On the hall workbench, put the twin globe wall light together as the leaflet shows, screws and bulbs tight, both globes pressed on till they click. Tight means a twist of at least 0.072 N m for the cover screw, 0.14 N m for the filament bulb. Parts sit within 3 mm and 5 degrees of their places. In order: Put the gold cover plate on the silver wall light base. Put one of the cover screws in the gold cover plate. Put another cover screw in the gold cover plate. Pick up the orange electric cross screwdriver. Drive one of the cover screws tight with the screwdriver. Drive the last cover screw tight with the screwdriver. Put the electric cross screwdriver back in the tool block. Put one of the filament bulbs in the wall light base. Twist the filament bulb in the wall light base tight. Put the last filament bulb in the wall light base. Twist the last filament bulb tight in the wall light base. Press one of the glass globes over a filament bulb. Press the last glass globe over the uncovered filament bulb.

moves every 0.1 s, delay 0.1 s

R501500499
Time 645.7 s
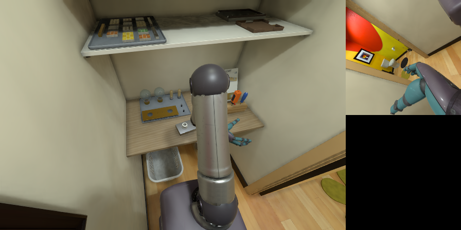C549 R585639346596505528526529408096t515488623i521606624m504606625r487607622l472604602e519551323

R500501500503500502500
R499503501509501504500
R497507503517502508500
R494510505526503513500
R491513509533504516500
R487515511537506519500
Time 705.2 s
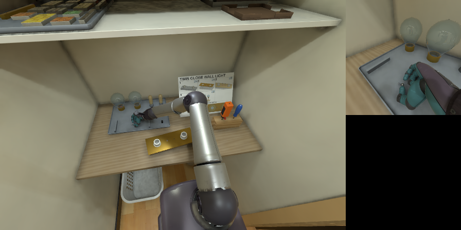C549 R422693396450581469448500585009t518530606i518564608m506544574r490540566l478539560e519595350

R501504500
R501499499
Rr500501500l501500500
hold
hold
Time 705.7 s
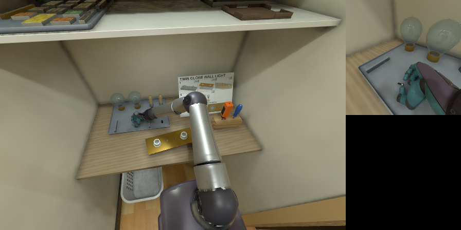C549 R422693396450581470448500585009t518530606i518564608m506544574r490540566l479539559e519596350

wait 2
R500500499502500498500t500505500i500496500
R500500499503499495500i500495500
R500500499503499495500
Ri501495500
R501499500501500499500t500501500i501495500
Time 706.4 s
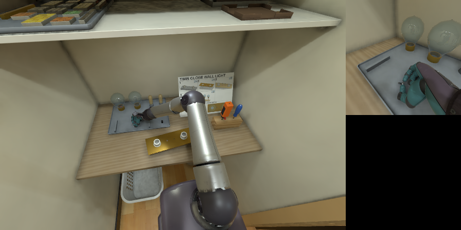C549 R422694396454584471447500585002t518535606i518559608m506544574r490540566l479539559e517594350

Rt500501500i501495500
Rt500502500i500495500
Rt500499499i500499499
Rt500501498i500498498m500500497r500500497l500500498
hold
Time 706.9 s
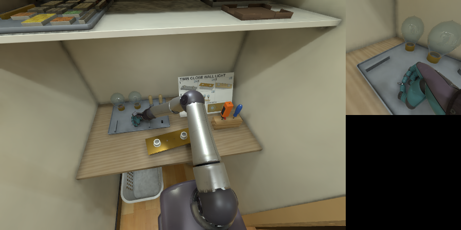C549 R422694396454584472447500585000t517535606i519555608m506544574r490540566l479539559e516593349

Rt500504499i500497499m500500497r500500497l500500497
Rm500500497r500500497
Rt500502500i500498500m500500497r500500497l500500498
Ri500498499m500500497r500501498l500501498
hold
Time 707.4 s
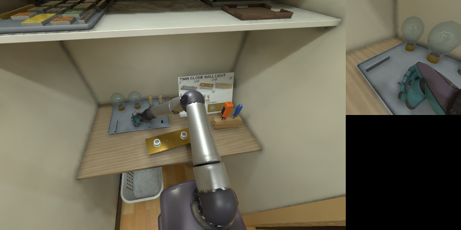C549 R422694396454584472447500585000t517535606i519554608m507544569r490540561l479539556e516593349

hold
R501492499
R501485499
R501479499502501498500
R504479498503502495500
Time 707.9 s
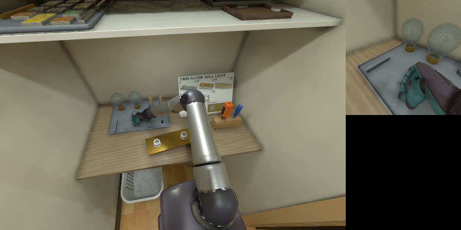C549 R422691396454584472447500585000t517535606i519554608m507544568r490541561l479540555e516592349

R509481498506505490500
R516485499508507485500
R524488499511509480500
R530489501512510477500
R530490502511510479500
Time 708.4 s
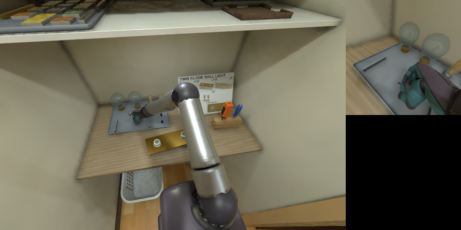C549 R427686396467593482453500588000t517535606i519554608m507544568r490541561l479540555e507578341

R527490503509509482500
R524492503508507484500t501503499i501497499
R522494502507506485500r499500499
R521495501506506485500t501504498i501497498m500500499
R521496501505506486500l500500499
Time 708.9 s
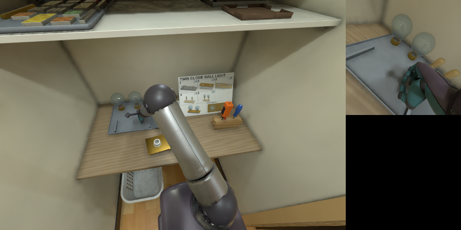C549 R438684398489599496463500593000t518535607i519554608m507544568r490541560l479540555e486568324

R521496501505506486500r500501499
R522497501505506485500
R526498502506508482500
R530498502507509478500
R530498503507510475500
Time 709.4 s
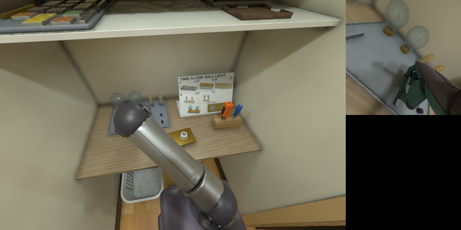C549 R448684399509600502471501596000t518535606i519554608m507544567r490542559l478540554e467572308

R527498502507510475500
R520501502506509478500
R514504501505507482500
R509507500503505488500
R505510500t500502499i500497499
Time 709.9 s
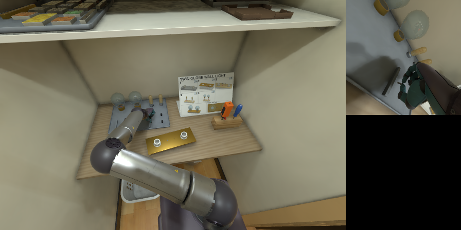C549 R458684400538592507483500599000t518535606i519554608m507544567r490542559l478540554e449593292

R503511499
R502511499m500500501r500500501l501500501
R501508499t500503499
hold
hold
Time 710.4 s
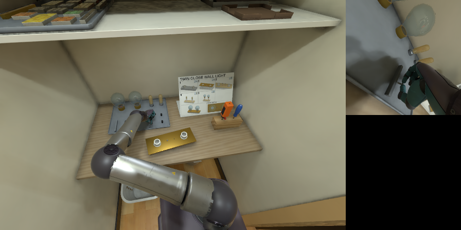C549 R458688400542591507485500599000t517535606i519554608m507544568r490542560l479540554e447600290

hold
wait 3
R500499499500500503500
R499499499499500505500e503492504
R498498499499500508500
R497498499498500509500
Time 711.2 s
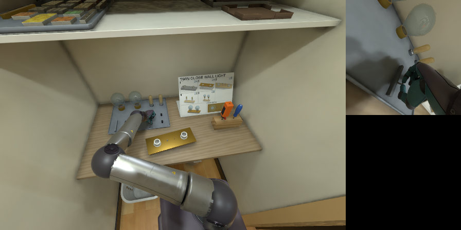C549 R458688400540592506485500599000t517535607i519554608m507544568r490542560l479540555e447600291

R497498499498500510500
R498499499498500510500
R499499499498500511500
R499499499498500512500
R500499499498500513500
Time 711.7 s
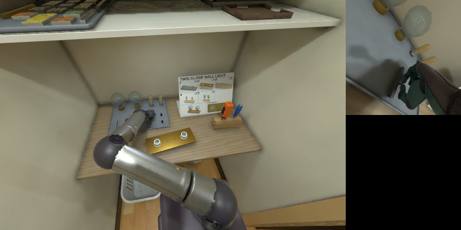C549 R456688400528596504485500599000t517535607i519554608m507544568r490542560l479540555e450592295

R500498499498500513500
R500498499498500513500
R500498499498500513500
R501499499498500513500
R500498499499500512500
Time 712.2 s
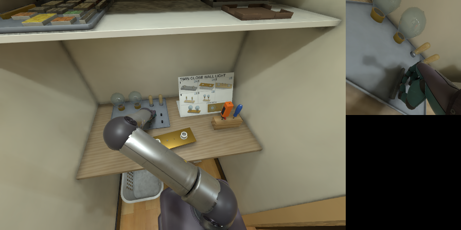C549 R455688400511599501485501599000t517535607i519554608m507544568r490542560l479540555e460580304

R500498499499500509500
hold
hold
hold
hold
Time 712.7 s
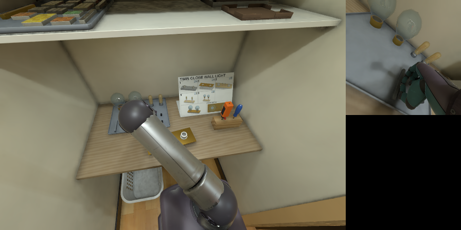C549 R454688399500600500485500599000t517536607i519554608m507544568r490542560l479540555e469572312

hold
R503492500
R505485500
R508479497500497500500
R511477493500493500500
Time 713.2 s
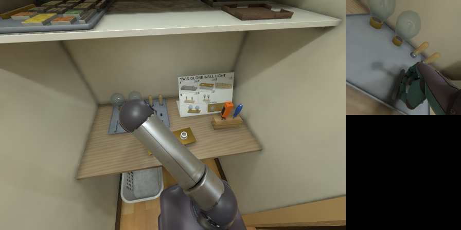C549 R455687400500600500485500599000t517536607i519554608m507544568r490542560l479540555e470571312

R518478487500488501500
R524480480500484501500
R532481473500481501500
R537482467500479500500
R541482463500478500500
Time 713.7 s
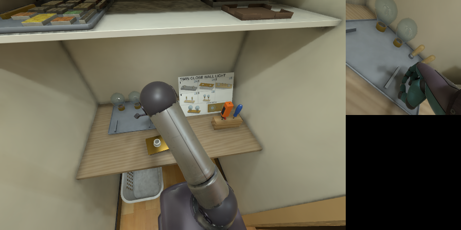C549 R461679394500600499470501595000t517536607i519554608m507544568r490542560l479540555e489558317

R543483460500477500500
R545485459500476501500
R546488458500476501500
R547491458500476501500t501503499i501497498
R546494459500476501500t501504499i501496498m500500499
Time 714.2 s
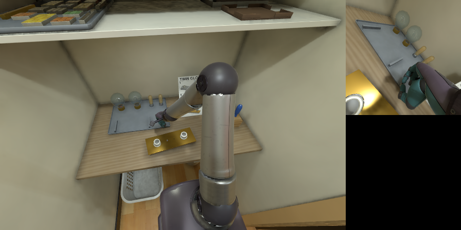C549 R478674380501600500443501582000t517536607i519554608m507544568r490542560l479540555e527549320

R543498462500477501500r500500499l500500499
R538503466500479501500
R531509472499482501500t500504498
R524513478499484501500
R516514485499488501500t500503498
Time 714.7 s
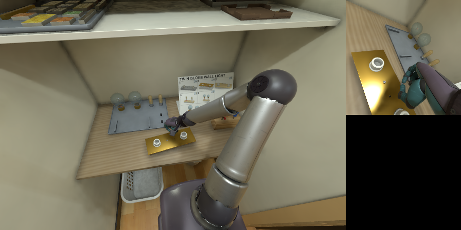C549 R493674366500600500422500562000t518536607i519554608m507544567r490542559l479540554e559553316

R509514490500491500500i500497498
R504510494500495500500m500500501r500500501l500500501
hold
hold
R501500499
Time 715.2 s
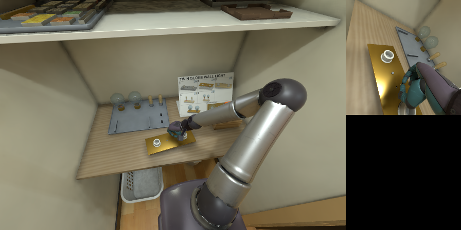C549 R497678362500600500415500552000t518535607i519554608m507544567r490542560l478540554e568559317

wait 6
R499500499
hold
hold
hold
hold
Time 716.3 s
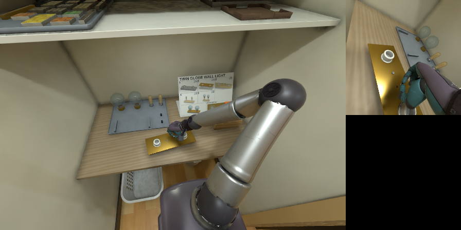C549 R497679362500600500415500552000t518535607i519554608m507544568r490542560l478540555e568559317

R500502500496500503500
R501505501491500505500
R501509502487500507500
R501510502487499508500e517525511
R501509501490499506500e513521510
R500508500494500504500e508515507
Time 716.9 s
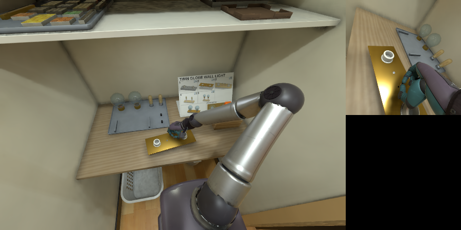C549 R497681362494599489415500552000t518535607i519554608m507544568r490542560l478540555e572565320

R500507499497500502500e504510506
R500507499
R500507499
R500507499
R500507499
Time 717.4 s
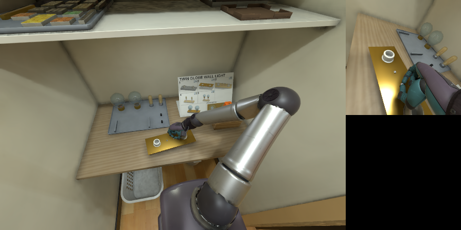C549 R496683362490598483414500552000t518535606i519554607m507544568r490542560l478540555e574569322

hold
Ri500498500
Rt499505499
Rm500500499r500500499l501500499
hold
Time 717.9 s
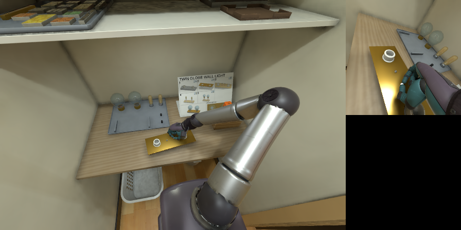C549 R496684362490598483414500552000t519534606i519553606m507544568r490542560l478540555e574569323

hold
R499503501
R499501501
R499499501
R500498500
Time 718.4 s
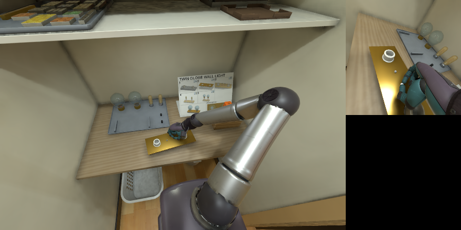C549 R496684362490598483414500552000t519534606i519553607m507544567r490542559l479540554e574569323

R500496500
R500495499t499505498
Ri501497499
Rt500503498
Rm500500501
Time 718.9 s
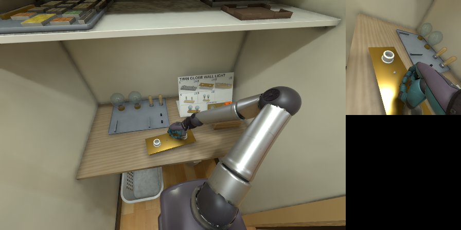C549 R497682362490598483414500552000t517536606i519554609m507544567r490542559l479540554e574568321

Ri500497498r500500501l500500501
hold
hold
R500498499
R500496499
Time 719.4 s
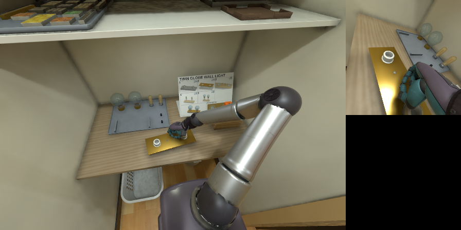C549 R497682362490598483414500552000t517536606i519554609m507544568r490542560l479540555e574568321

R500495499
R500494499
hold
hold
hold
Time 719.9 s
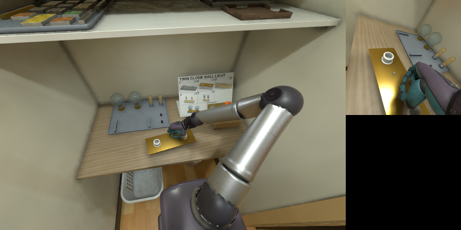C549 R497681362490598484414500552000t517536606i519554609m507544568r490542560l479540555e574567320

hold
R501500500500500503500
R501500500500500507500
R502500500500500510500
R502499500500500511500
R502499500500500511500
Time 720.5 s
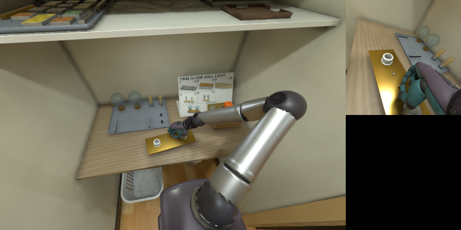C549 R497680362483597483415494552000t517536606i519554609m507544568r490542560l479540555e579571320

R502499501500500511500
R501500500500500508500
hold
hold
hold
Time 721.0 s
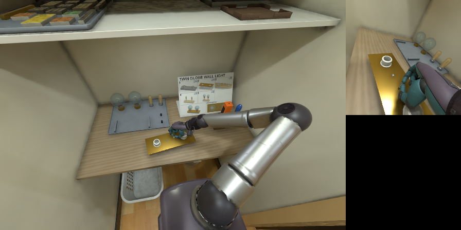C549 R496680362473595483416485552000t517536606i519554609m507544568r490542560l479540555e589581317

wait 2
R500501499
R500503499
R500504499
R500504499t500502500i501496498
R500504499
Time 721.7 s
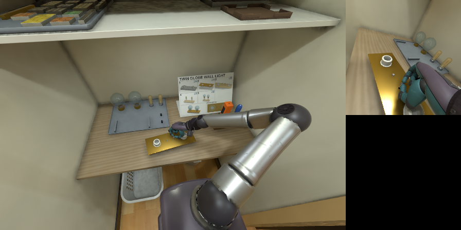C549 R496681362473595483416485552000t517536606i519554609m507544568r490542560l479540555e589582317

R500504499
R500504499
R500503499
R500503499
R500504499
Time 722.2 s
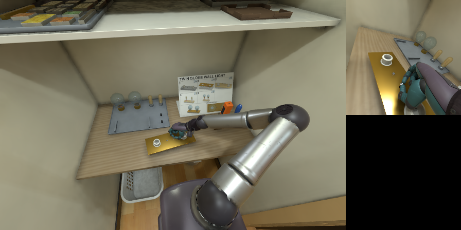C549 R496683362472595483416485552000t517535607i519553608m507544568r490542560l479540555e589583318

R500499499
hold
hold
hold
hold
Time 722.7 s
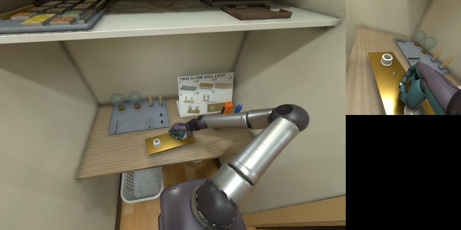C549 R497683362473595483416485552000t517535607i519553608m507544568r490542560l479540555e589583318

hold
R501499499
R501498499
R503497498
R503498498
Rt501504498i500498498
hold
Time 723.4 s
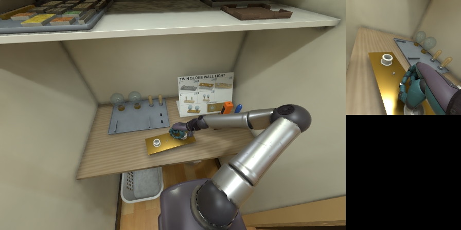C549 R497682362473595483416485552000t517535607i519553608m507544568r490542560l479540555e590582317

hold
hold
R500499499
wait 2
R501500499
R502500499
hold
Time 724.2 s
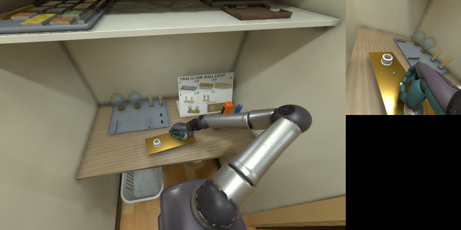C549 R498682362473595483416485552000t518536607i519554608m507544568r490542560l479540555e590582317

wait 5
R499499498
R499500498
hold
R500501499
R500502499
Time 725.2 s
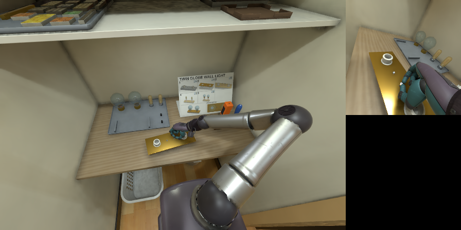C549 R498682362473595483416485552000t518536607i519554608m507544568r490542560l479540555e590583317

R500502499
R500502499
R500502499
R500503499
R500504499
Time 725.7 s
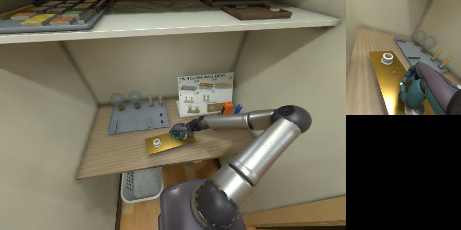C549 R498683362473595483416485552000t518536607i519554608m507544568r490542560l479540555e590583317

R500499499
Ri500498500
hold
hold
hold
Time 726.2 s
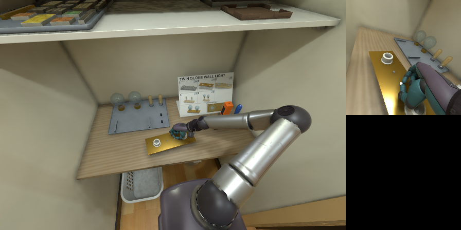C549 R498683362473595483416485552000t518536607i519554608m507544568r490542560l479540555e590583317

hold
hold
R499500500
R498500500
R497500500
R497500500
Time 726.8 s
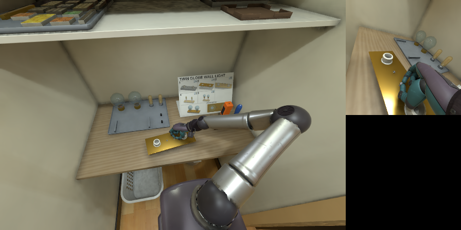C549 R498683362473595483416485552000t518536606i519554608m507544568r490542560l479540555e590583317

hold
R499501499
R499502499
R500503499
R500504499
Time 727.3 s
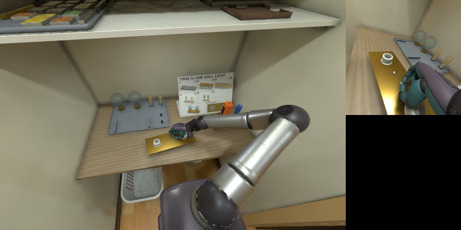C549 R497683362473595483416485552000t518536606i519554608m507544568r490542560l479540555e590584318

R500499499
hold
hold
hold
hold
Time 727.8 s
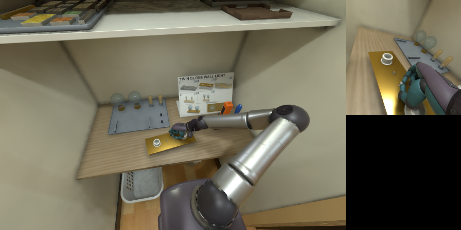C549 R497683362473595483416485552000t518537606i519554608m507544568r490542560l479540555e590583318

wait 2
R500499499
hold
R501499500
hold
R501499501
R500499500
hold
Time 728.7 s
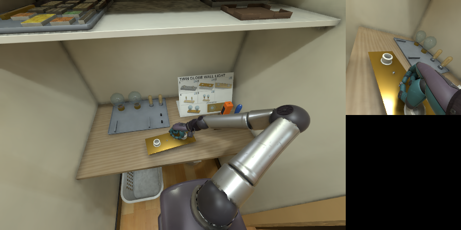C549 R497683362473595483416485552000t518537606i519554608m507544568r490542560l479540555e590583318

hold
hold
R500500500
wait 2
R500500500
hold
Rt499502499i501497498
hold
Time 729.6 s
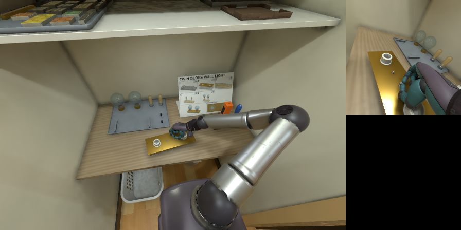C549 R497683363473595483416485552000t518537606i519554608m507544568r490542560l479540555e590584318

hold
R500500499
R500501499
hold
R500502499
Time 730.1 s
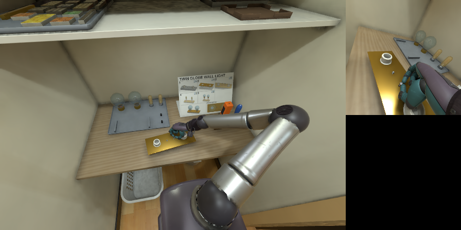C549 R497683363473595483416485552000t517536606i519554608m507544568r490542560l479540555e590584318

R500502499
R500502499
R500503499
R500503499
R500503499
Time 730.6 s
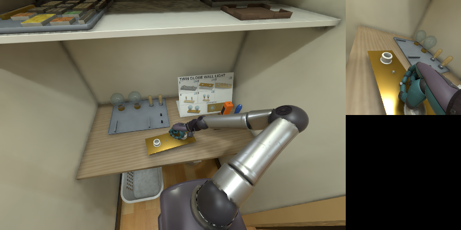C549 R497684363473595483416485552000t517536606i519554608m507544568r490542560l479540555e590584318

hold
hold
hold
hold
hold
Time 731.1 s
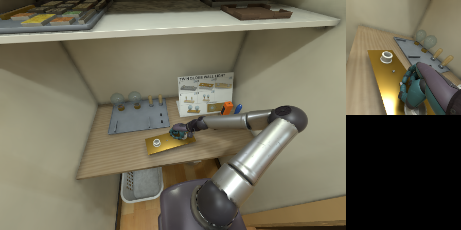C549 R497685363473595483416485552000t517536606i519554608m507544568r490542560l479540555e590585319

R499501498t501503499
R499502498i500497499
Rm500500499r500500499l500500499
R500499499
hold
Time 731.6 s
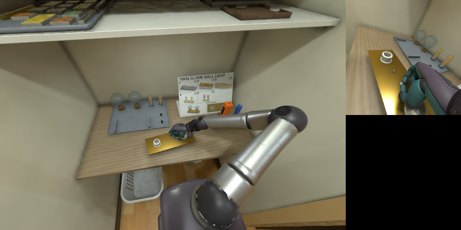C549 R497685363472595483416485552000t517536606i519554607m507544567r490541560l478540554e590585319

hold
hold
Rt501504498
hold
R499500499t501503498i500498499
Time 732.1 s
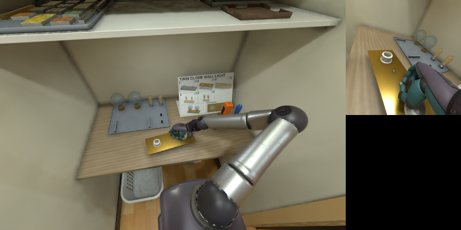C549 R497685363473595483416485552000t517536607i519553608m507544567r490541560l478540554e590585319

hold
R498500498m500500501l501500501
Rr500500501
R498500498
hold
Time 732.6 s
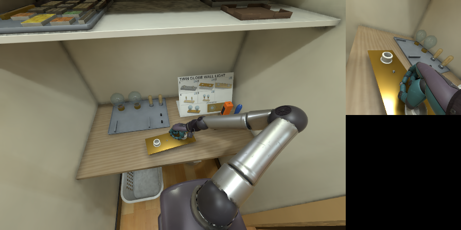C549 R497685363473595483416485552000t518536606i519554608m507544567r490541560l479540555e590585319

R499501498
R499502498
R500503499
hold
R500499499
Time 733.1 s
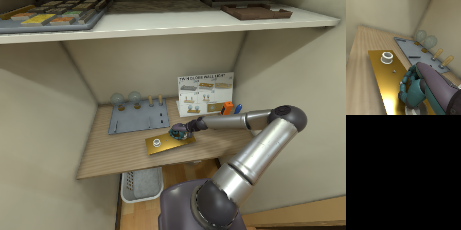C549 R497685363472595483416485552000t518536606i519554607m507544568r490541560l479540555e590585319

hold
hold
hold
hold
hold
